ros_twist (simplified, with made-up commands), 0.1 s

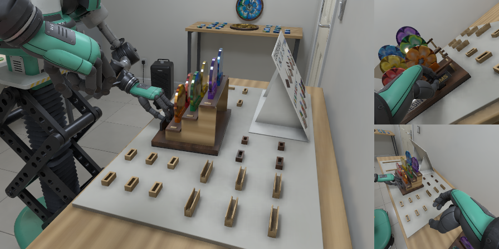R 506 -427 317, -24 31 -92, 82 58 -1, 32, tips 15 23 125, 24 71 125, 6 70 125, -10 40 66, -21 39 60. L 460 -12 57, 39 -1 -92, -92 3 -39, 0, tips 20 -62 114, 21 -78 126, 4 -77 126, -10 -40 66, -22 -39 59. Base. Camera 825 -826 501, -28 84 -46, 95 32 1

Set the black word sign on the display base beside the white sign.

right_twist: {linear: {x: 0.000, y: 0.000, z: 0.000}, angular: {x: 0.00, y: 0.00, z: 0.00}}
right_gripper: {position: 0.033}
right_thumb: {thumb_x: 0.000, thumb_y: 0.000, thumb_z: 0.000}
right_index: {index_x: 0.000, index_y: 0.000, index_z: 0.000}
right_middle: {middle_x: 0.000, middle_y: 0.000, middle_z: 0.000}
right_ring: {ring_x: 0.000, ring_y: 0.000, ring_z: 0.000}
right_little: {little_x: 0.000, little_y: 0.000, little_z: 0.000}
left_twist: {linear: {x: -0.005, y: -0.001, z: -0.010}, angular: {x: 0.00, y: 0.00, z: 0.00}}
left_gripper: {position: 0.000}
left_thumb: {thumb_x: 0.000, thumb_y: 0.000, thumb_z: 0.000}
left_index: {index_x: 0.000, index_y: 0.000, index_z: 0.000}
left_middle: {middle_x: 0.000, middle_y: 0.000, middle_z: 0.000}
left_ring: {ring_x: 0.000, ring_y: 0.000, ring_z: 0.000}
left_little: {little_x: 0.000, little_y: 0.000, little_z: 0.000}
cmd_vel: {linear: {x: 0.000, y: 0.000}, angular: {z: 0.00}}
